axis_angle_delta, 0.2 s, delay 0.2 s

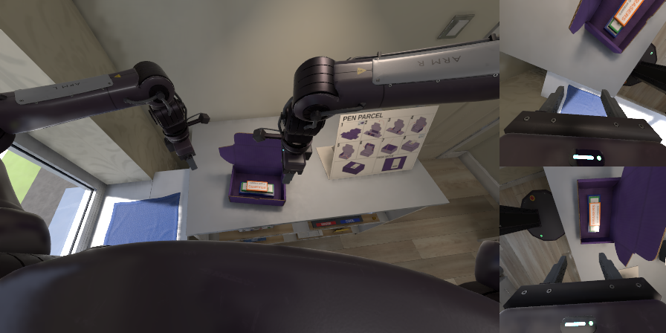R 398 -79 1076, 1 0 -100, 100 3 1, 61. L 458 241 1015, 0 0 -100, -87 -50 0, 71. Base. Camera 120 8 1539, 52 4 -85, 8 -100 0

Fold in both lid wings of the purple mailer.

right position: 4.1 -2.8 -0.7; rotation: 0.95 0.21 -0.21 2.6; gripper: 2.4
left position: 3.5 -4.0 2.2; rotation: -0.38 -0.26 -0.89 5.1; gripper: 3.1
